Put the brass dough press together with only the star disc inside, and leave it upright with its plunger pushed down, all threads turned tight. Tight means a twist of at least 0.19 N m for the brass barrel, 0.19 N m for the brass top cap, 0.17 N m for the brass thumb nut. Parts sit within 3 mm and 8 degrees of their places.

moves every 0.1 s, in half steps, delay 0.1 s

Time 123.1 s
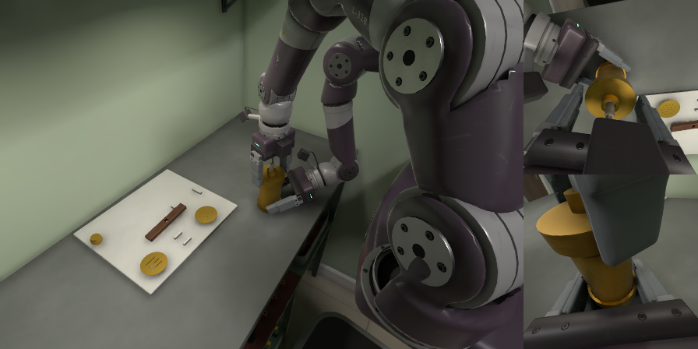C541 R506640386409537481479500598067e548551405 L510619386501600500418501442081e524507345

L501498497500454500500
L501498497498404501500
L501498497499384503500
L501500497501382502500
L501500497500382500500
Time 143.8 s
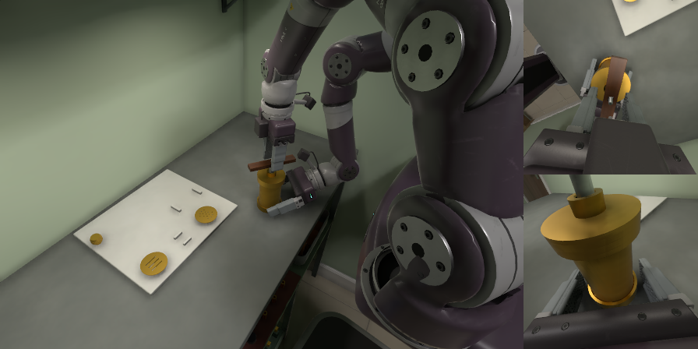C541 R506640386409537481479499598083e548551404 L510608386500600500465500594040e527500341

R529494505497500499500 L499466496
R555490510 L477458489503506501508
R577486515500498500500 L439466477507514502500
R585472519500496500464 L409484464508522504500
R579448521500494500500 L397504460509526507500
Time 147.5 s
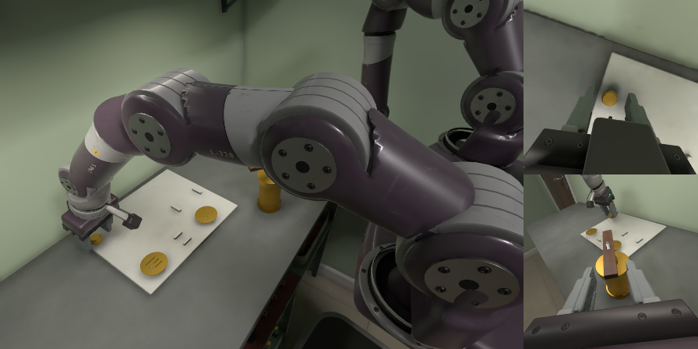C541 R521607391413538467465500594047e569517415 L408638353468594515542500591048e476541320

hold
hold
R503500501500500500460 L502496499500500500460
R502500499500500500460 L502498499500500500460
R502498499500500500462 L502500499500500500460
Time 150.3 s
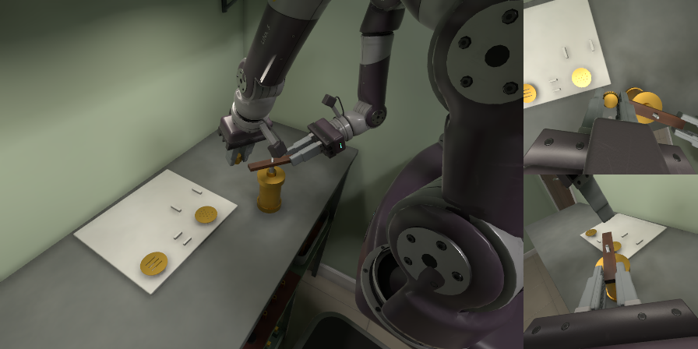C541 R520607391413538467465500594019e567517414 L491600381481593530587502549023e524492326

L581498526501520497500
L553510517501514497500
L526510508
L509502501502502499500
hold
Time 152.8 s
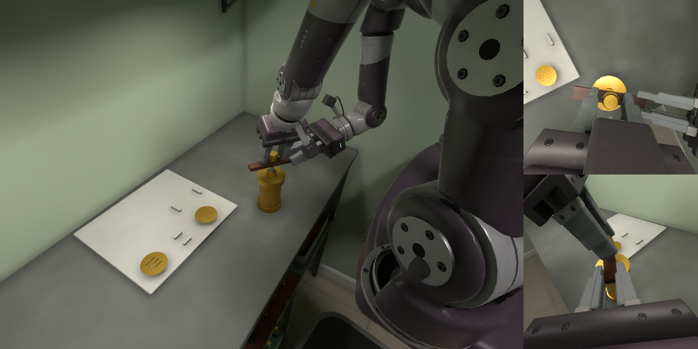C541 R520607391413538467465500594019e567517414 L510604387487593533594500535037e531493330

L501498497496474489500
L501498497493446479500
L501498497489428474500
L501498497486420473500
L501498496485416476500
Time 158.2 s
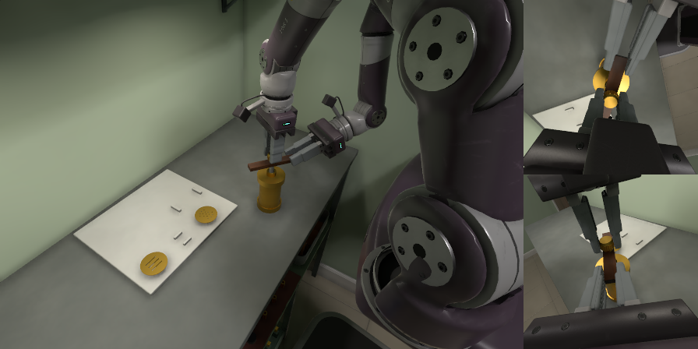C541 R520607391413538467465500594019e567517414 L510604387500600500531500405022e527498339

L499500498500618500500
L499500498500616500500
L499500498500618500500
L499500498500592500510
L499500498500544500500
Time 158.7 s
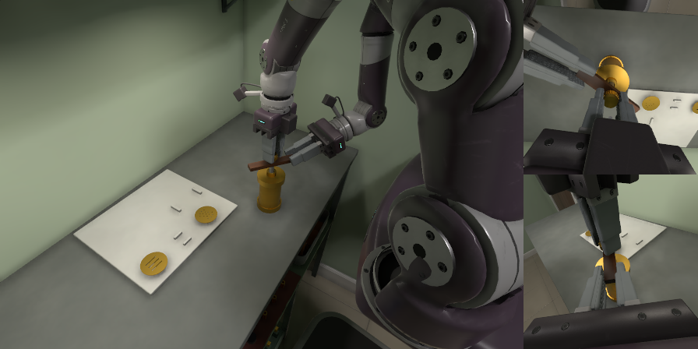C541 R520607391413538467465500594019e567517414 L510604387500600500428500431022e527498339

L501500497
hold
L501498497501472502500
L501498497501424502500
L501498497500392500500
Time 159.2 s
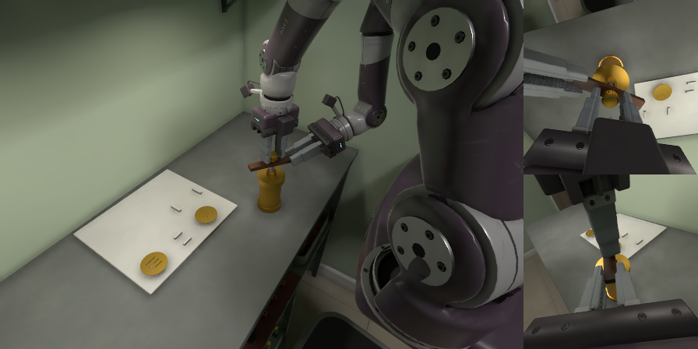C541 R520607391413538467465500594019e567517414 L510604387500600500420500440032e527498339

L501498497500384500500
L499498498500382500500
L501498497501382502500
L501498497501382502500
L501498497500382500500
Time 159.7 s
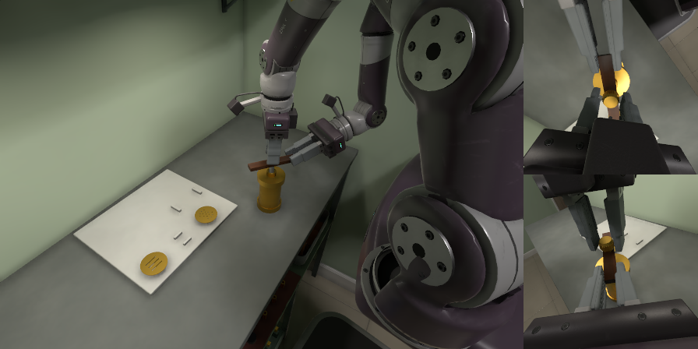C541 R520607391413538467465500594019e567517414 L510604387500600500515500401032e527498339

L499500498500382500500
L499500498500382500500
L501498497501382502500
L501498497501382502500
L501498497502380499500
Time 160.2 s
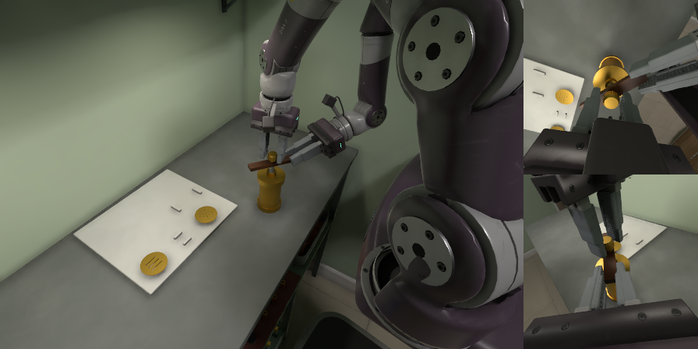C541 R520607391413538467465500594019e567517414 L510604387500600500596500471032e527498339

L501498497502382499500
L501498497500382500500
L501498497500382500500
L501498497500382500500
L501498497500382500500
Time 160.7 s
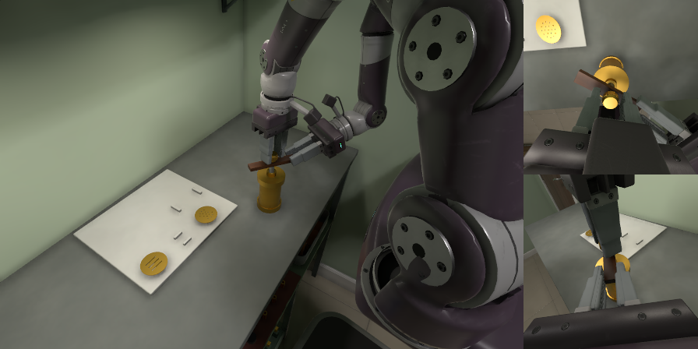C541 R520607391413538467465500594019e567517414 L510604387500600500567500574032e527498339

L499500498501382502500
L499500498501382502500
L501498497502382499500
L501498497502382499500
L501498497501382502500
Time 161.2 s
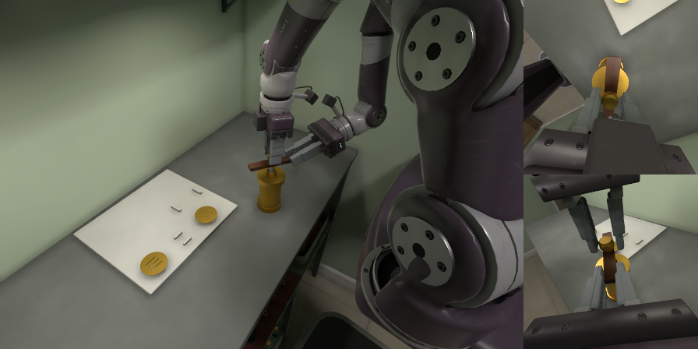C541 R520607391413538467465500594019e567517414 L510604387500600500462500593032e527499339

L501498497501382502500
L501498497500382500500
L501498497500382500500
L499498498501408502500
L499498498501456502500
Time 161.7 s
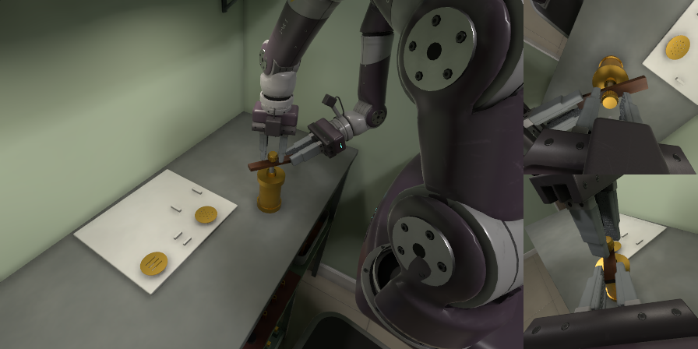C541 R520607391413538467465500594019e567517414 L510604386500600500400500506032e527499339

hold
hold
L501498497500502500467
hold
hold
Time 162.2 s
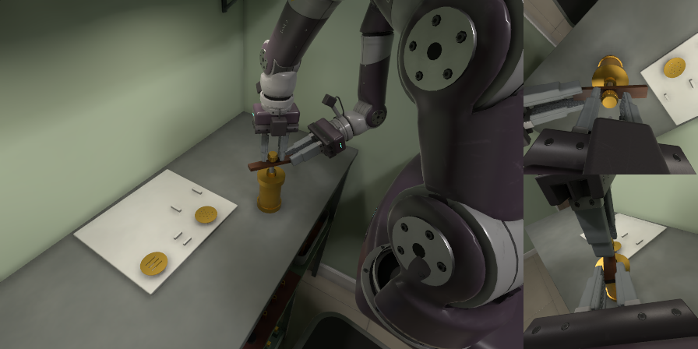C541 R520607391413538467465500594019e567517414 L510604386500600500401500487030e527498339

hold
L499500498500508500500
L499500498500550500500
L499500498500594500500
L499500498500614500500
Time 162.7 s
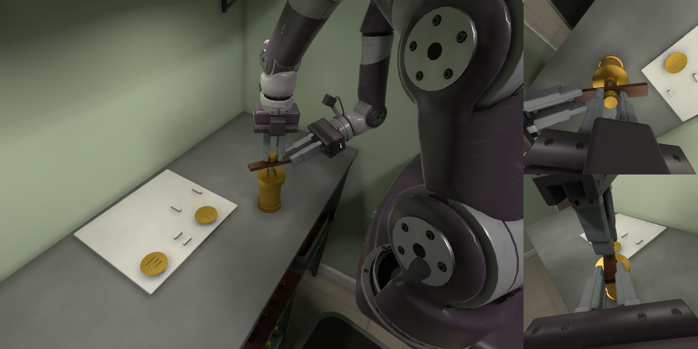C541 R520607391413538467465500594019e567517414 L510604387500600500400500503022e527499339

L499500498500618500500
L499500498499620498500
L499500498499620498500
L499500498500620500500
L501500497500620500500
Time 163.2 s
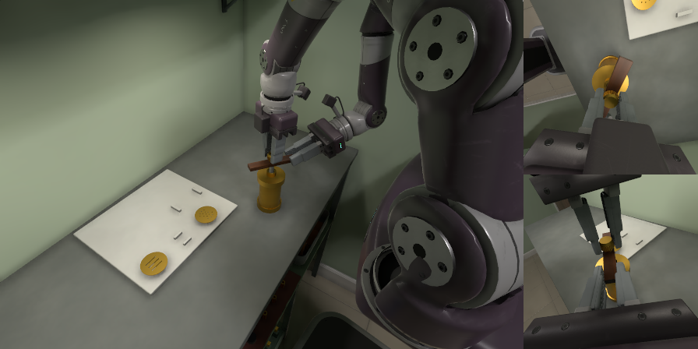C541 R520607391413538467465500594019e567517414 L510604387500600500457500590022e527498339

L499500498500620500500
L499500498500618500500
L499500498498618501500
L499500498498618501500
L499500498500618500500
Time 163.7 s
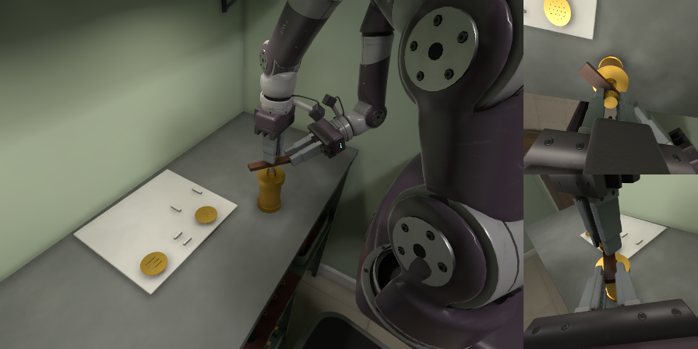C541 R520607391413538467465500594019e567517414 L510604387500600500563500577022e527498339

L499500498500618500500
L499500498500618500500
L499500498500618500500
L499500498500618500500
L499500498501620502500
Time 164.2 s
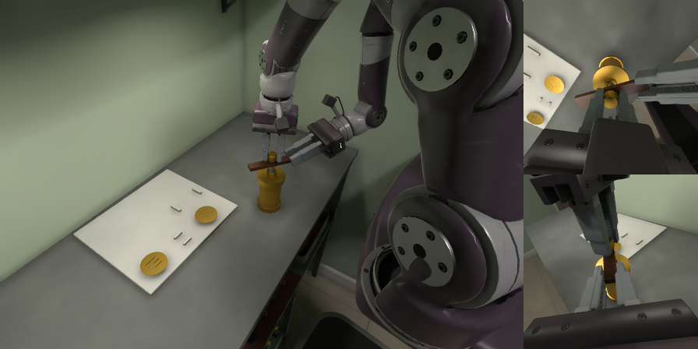C541 R520607391413538467465500594019e567517414 L510604386501600500597499476022e527498339

L499500498501618502500
L499500498500618500500
L499500498500618500500
L499500498501618502500
L501500497501618502500
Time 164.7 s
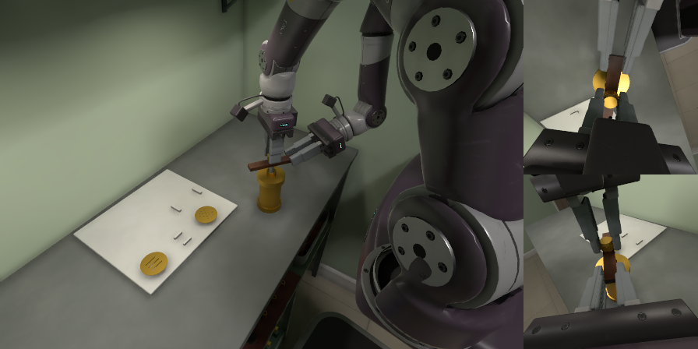C541 R520607391413538467465500594019e567517414 L510604387501600500520500402022e527499339

L499500498500618500500
L499500498500618500500
L499500498500610500510
L499498498500570500500
hold
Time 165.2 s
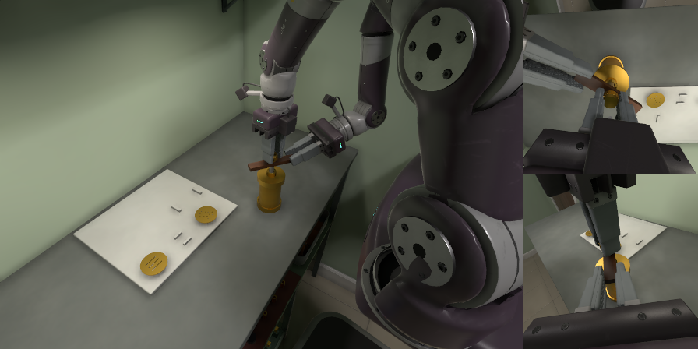C541 R520607391413538467465500594019e567517414 L510604387500600500422500437022e527499339

hold
hold
hold
L501500497501492502500
L501500497501450502500
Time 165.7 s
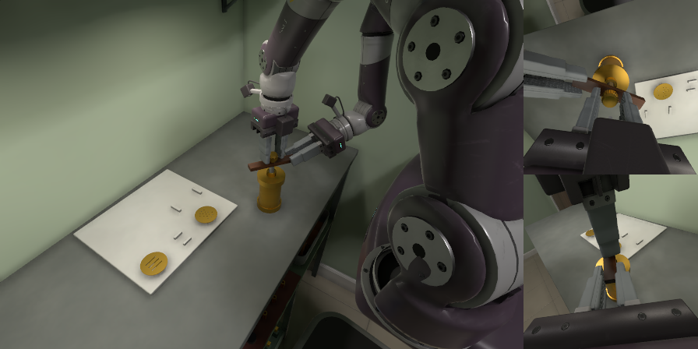C541 R520607391413538467465500594019e567517414 L510604387500600500416500446032e527499339

L501498497500406500500
L501498497500386500500
L501498497500382500500
L501498497501382502500
L501498497501382502500
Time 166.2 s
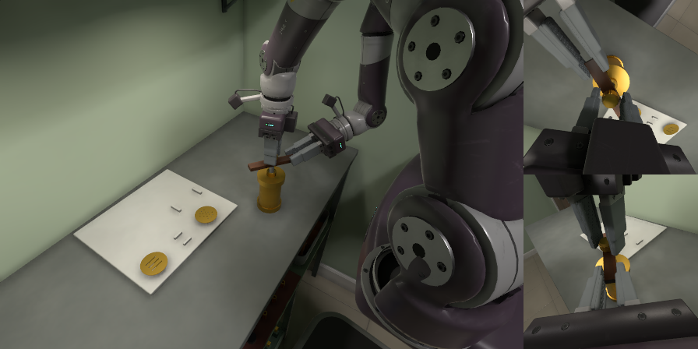C541 R520607391413538467465500594019e567517414 L510604387500600500482500402032e527499339

L501498497500382500500
L501498497500382500500
L499500498500382500500
L501500497500380500500
L501498497501382502500
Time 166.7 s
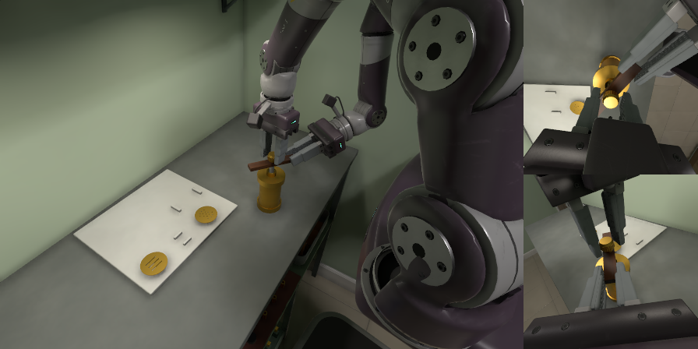C541 R520607391413538467465500594019e567517414 L510604387500600500581500441032e527499339

L501498497501382502500
L501498497502382499500
L501498497502382499500
L499498498500382500500
L499498498500382500500
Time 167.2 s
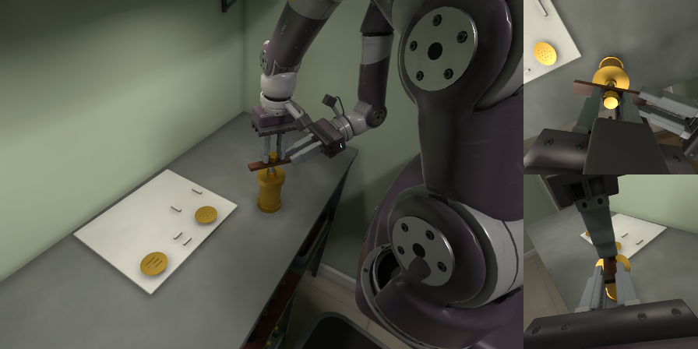C541 R520607391413538467465500594019e567517414 L510604386500600501588500547032e527498339

L501498497500382500500
L501498497500382500500
L501500497501382502500
L501500497501382502500
L501498497502382499500
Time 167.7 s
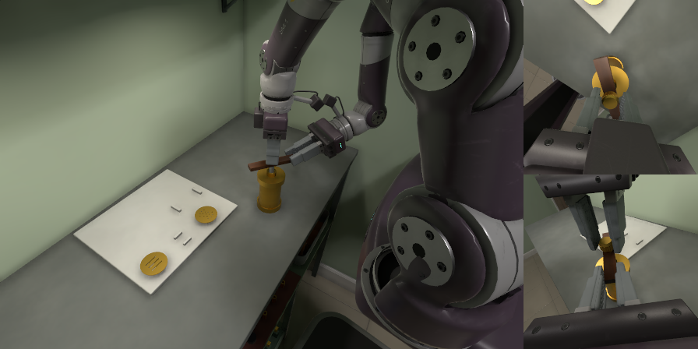C541 R520607391413538467465500594019e567517414 L510604386500600500495500600032e527499339

L499498498502382499500
L499498498501382502500
L501498497501382502500
L501498497500382500500
L501498497500390500500
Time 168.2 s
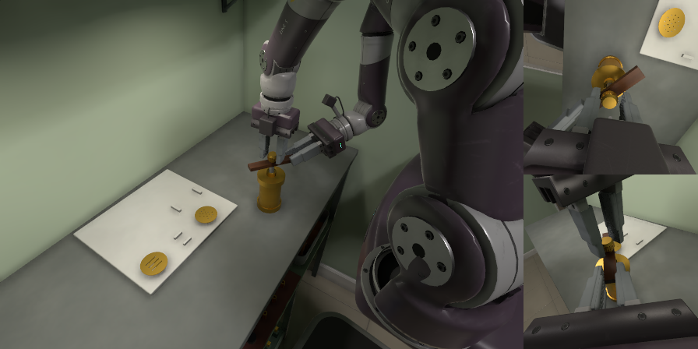C541 R520607391413538467465500594019e567517414 L510604387500600500408500539032e527499339

L501498497501432502500
L501498497501476502500
hold
hold
L501500497500500500467
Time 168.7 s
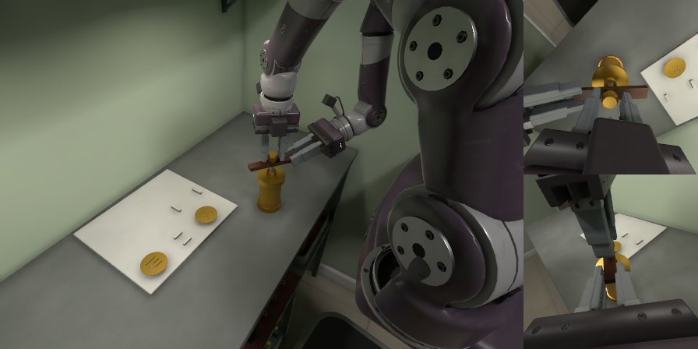C541 R520607391413538467465500594019e567517414 L510604386500600500401500487032e527499339

hold
hold
L499498498
L499498498500510500500
L499498498500550500500
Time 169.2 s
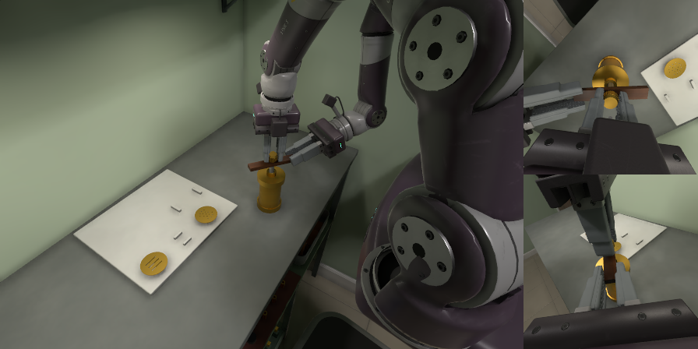C541 R520607391413538467465500594019e567517414 L510604386500600500401500487022e527499339

L499498498500594500500
L499498498500614500500
L499498498500618500500
L499498498500618500500
L499498498499618498500
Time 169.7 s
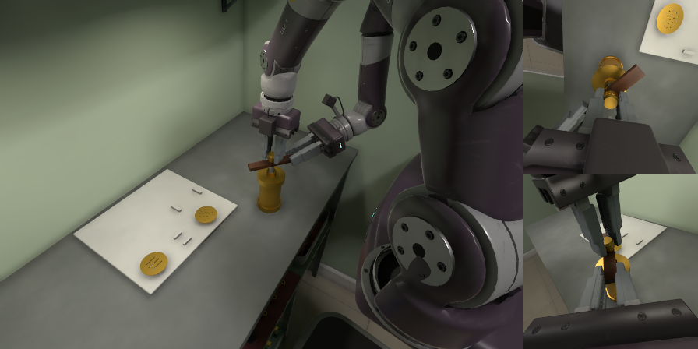C541 R520607391413538467465500594019e567517414 L510605386500600500423500563022e527499339

L499498498499620498500
L501498497500618500500
L501498497500618500500
L499498498500618500500
L499498498500618500500
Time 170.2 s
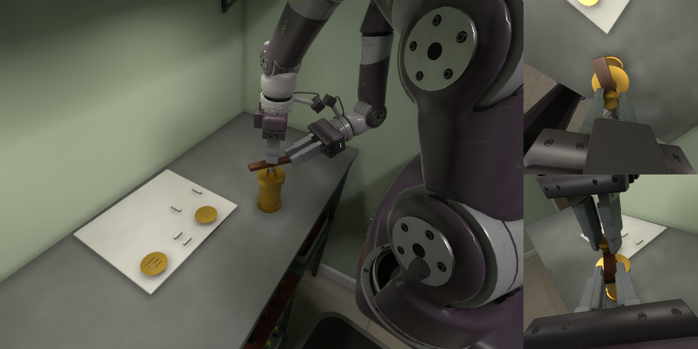C541 R520607391413538467465500594019e567517414 L510605386500600500524500597022e527499339

L499498498500618500500
L499498498500618500500
L499498498500618500500
L501498497500618500500
L501498497500620500500
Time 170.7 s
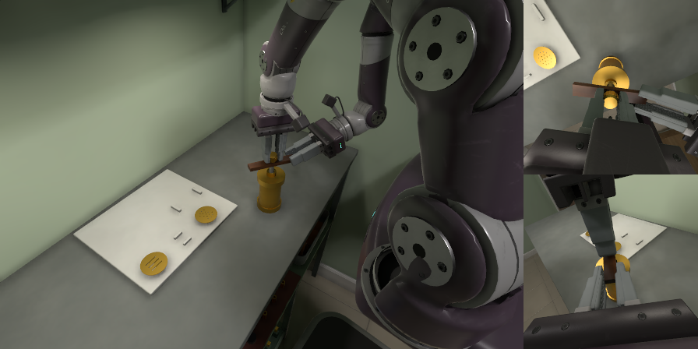C541 R520607391413538467465500594019e567517414 L510605387500600501598499521022e527499339

L499498498500618500500
L499498498500618500500
L499498498501618502500
L499498498501618502500
L499498498500618500500
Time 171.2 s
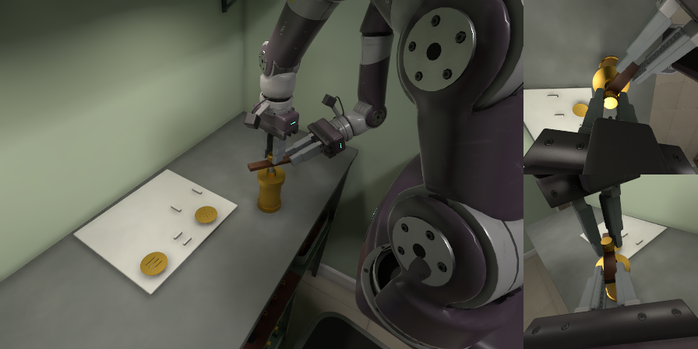C541 R520607391413538467465500594019e567517414 L510605387500600500561500421022e527499339

L499498498500618500500
L499498498500618500500
L499498498500618500500
L499498498500618500500
L499498498500610500510
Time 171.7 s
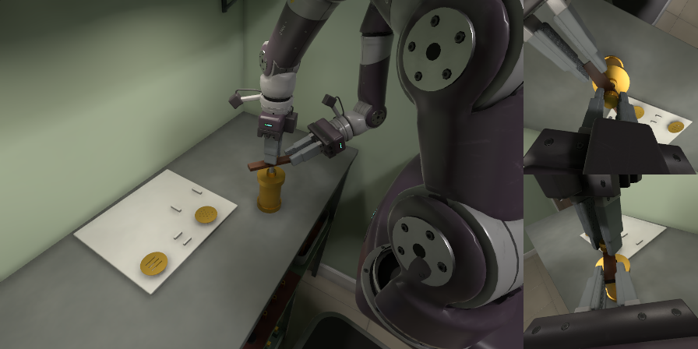C541 R520607391413537467465500594019e567517414 L510605387500600500455500411022e527499339

L499498498501568502500
L501498497501516502500
L501498497500454500500
L501498497500404500500
L501498497500384500500
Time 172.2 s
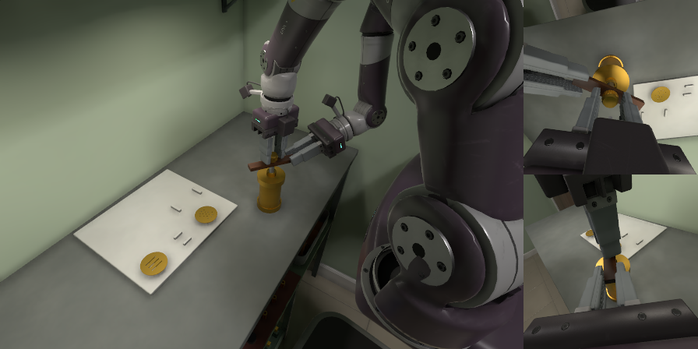C541 R520607391413538467465500594019e567517414 L510605387500600500425500434032e527499339

L501498497502382499500
L501498497501382502500
L501500497500382500500
L501500497500382500500
L499498498500382500500
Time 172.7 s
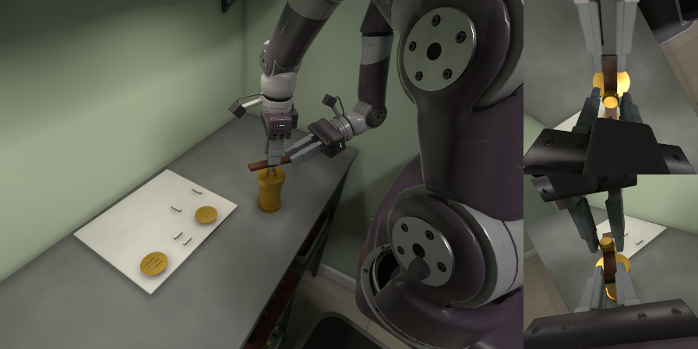C541 R520607391413538467465500594019e567517414 L510605387500600500526500404032e527499339

L499498498500382500500
L501498497500382500500
L501498497500382500500
L501498497500382500500
L501498497500382500500
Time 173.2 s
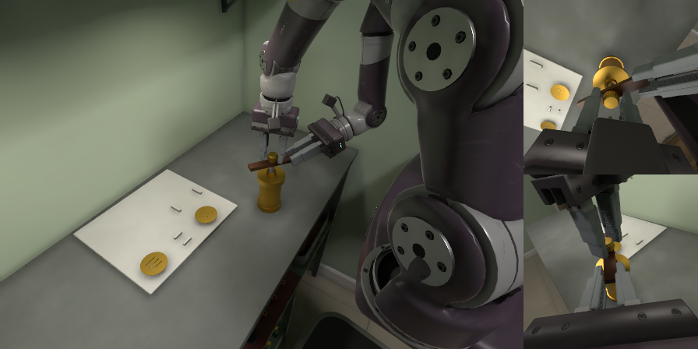C541 R520607391413538467465500594019e567517414 L510605387500600500598500482032e527499339

L501500497500382500500
L501500497501382502500
L501498497501382502500
L501498497500382500500
L499498498502382499500
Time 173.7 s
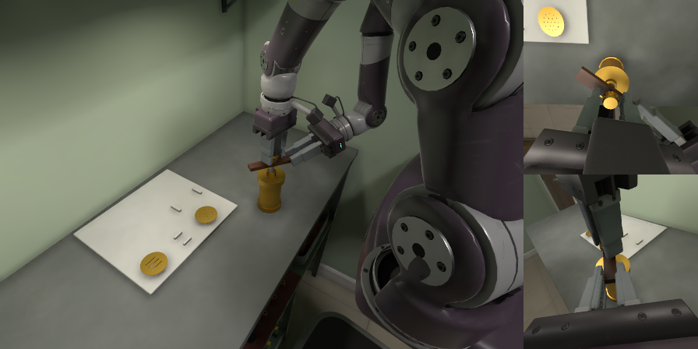C541 R520607391413538467465500594019e567517414 L510605386500600500559500581032e527499339

L499498498502382499500
L501498497500382500500
L501498497500382500500
L501498497501382502500
L501498497501382502500
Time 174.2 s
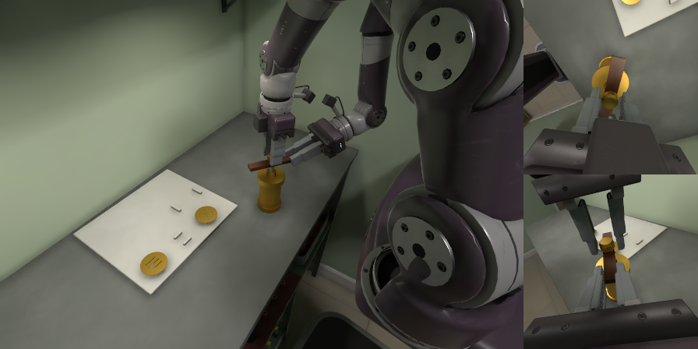C541 R520607391413538467465500594019e567517414 L510605387500600500453500588032e527499339

L501498497500382500500
L499498498500380500500
L499500498501390502500
L502498499501432502500
hold
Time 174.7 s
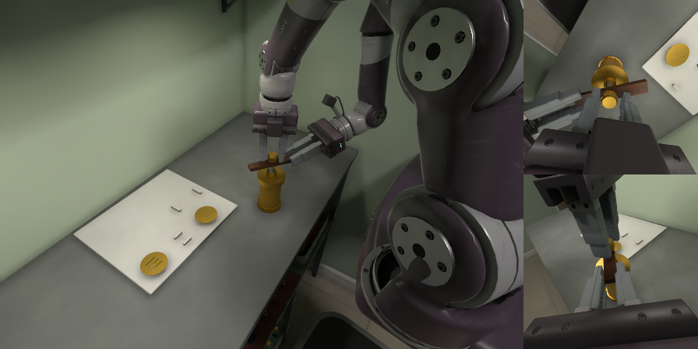C541 R520607391413538467465500594019e567517414 L510605386500600500400500497032e527499339

L501498497
L499500498502500499500
hold
L501498497500500500500
hold
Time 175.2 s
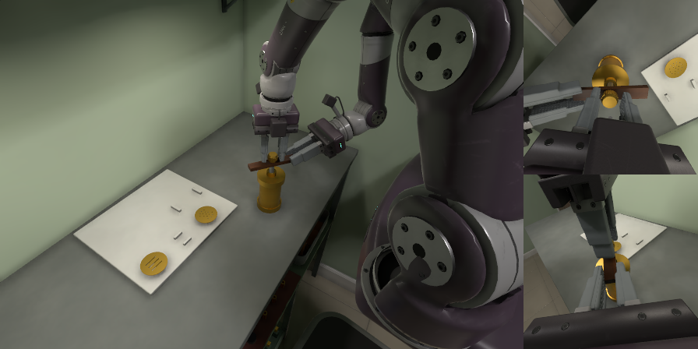C541 R520607391413538467465500594019e567517414 L510605387500600501401500487032e527499339

L501498497500500500467
hold
hold
hold
L499498498500508500500
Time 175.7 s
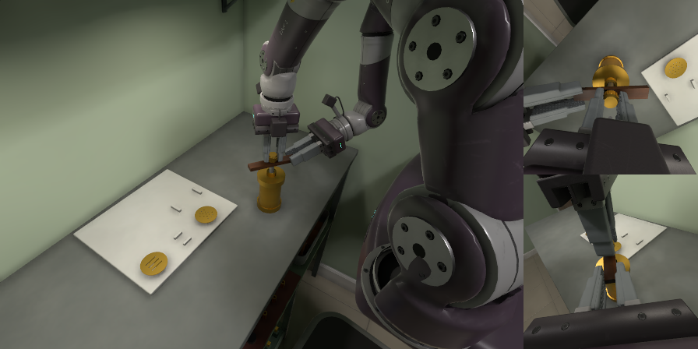C541 R520607391413538467465500594019e567517414 L510605387500600500401500487022e527499339

L499498498500550500500
L499498498500596500500
L499498498500616500500
L499498498500618500500
L499498498500618500500
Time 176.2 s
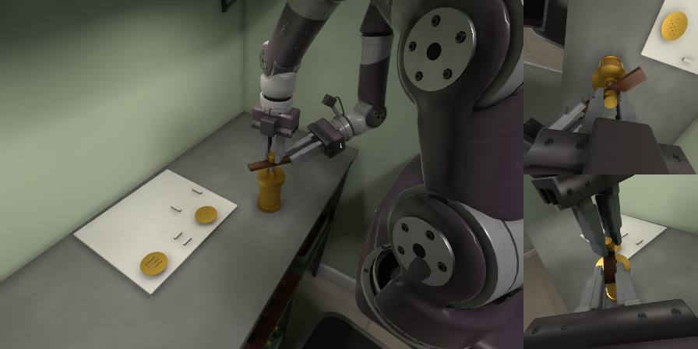C541 R520607391413537467465500594019e567517414 L510605387500600500416500554022e527499339

L499498498500620500500
L499498498500620500500
L499500498500620500500
L499500498500620500500
L499498498500620500500
